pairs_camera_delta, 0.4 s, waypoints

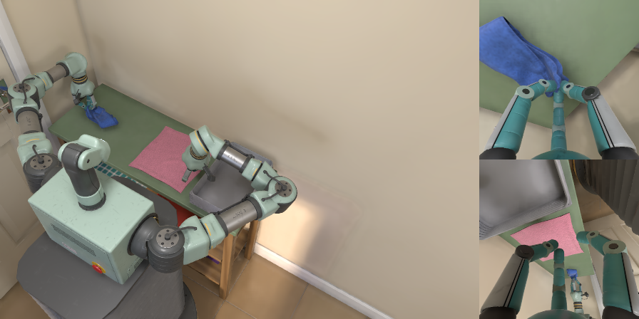R -171 32 1502, -26 38 89, -96 -2 -28, 24, tips 0 -10 147, 34 20 147, -9 5 146. L -651 -231 1822, -7 60 79, -87 35 -35, 3, tips 0 8 147, 9 -6 146, -7 -5 148. Base. Camera 1388, 7 -61 -79

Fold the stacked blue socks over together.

R: position x=+0 y=+1 z=-1 grip=-1 thumb thumb_x=+0 thumb_y=+0 thumb_z=+0 index index_x=+0 index_y=+0 index_z=+0 middle middle_x=+0 middle_y=+0 middle_z=+0 | L: position x=+57 y=+9 z=-51 rotation rx=+0.0 ry=-0.1 rz=-0.2 grip=-3 thumb thumb_x=+0 thumb_y=-13 thumb_z=-7 index index_x=-14 index_y=+8 index_z=-8 middle middle_x=+16 middle_y=+10 middle_z=-10 | base forward=+0 left=+0 turn_left=+0.0
